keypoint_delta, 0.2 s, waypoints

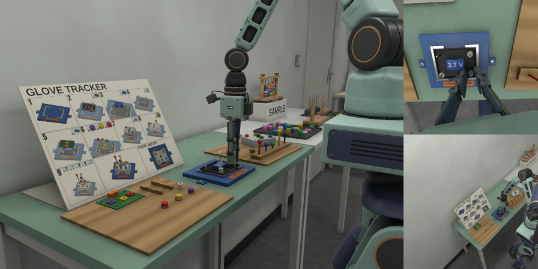R 95 279 966, 0 100 0, 36 0 93, 21. Base. Camera 1147, 0 22 98, 100 -1 0

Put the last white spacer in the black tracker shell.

R500478499500500500500500500 B500500500
